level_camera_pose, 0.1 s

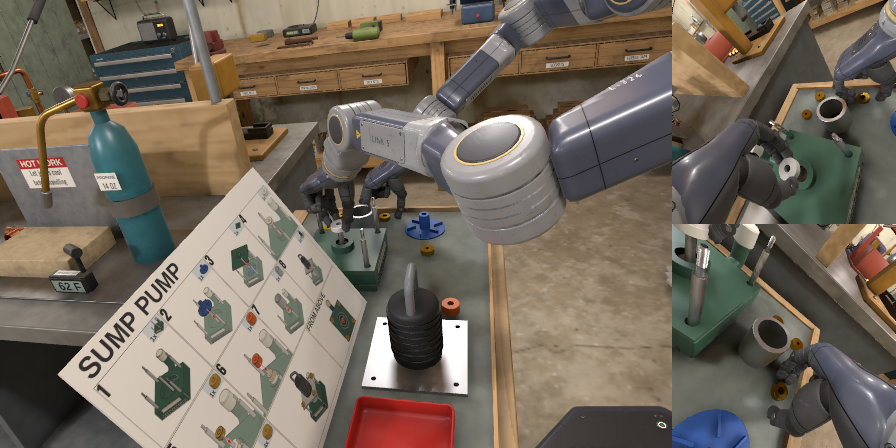R 33 522 947, 0 100 0, -97 0 23, 36, tips 15 21 124, 24 72 126, 6 72 125, -10 40 66, -21 39 60. L -60 429 774, 0 100 0, 60 0 -80, 23, tips 15 -28 124, 24 -66 125, 6 -67 125, -10 -42 59, -22 -40 54. Base. Camera 546, -7 49 87, 99 15 0
R508630487500600500403500523036t500500500i500500500m500500500r500500500l500500500 L485607443500600500560500420023t500500500i500500500m500500500r500500500l500500500 B500500500

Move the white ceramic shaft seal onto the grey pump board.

R508625487500600500403500523052t500492500i500509500m500508500r499500500 L485604443500600500560500420008t502476491i498513496m500513495r500500499l500500499
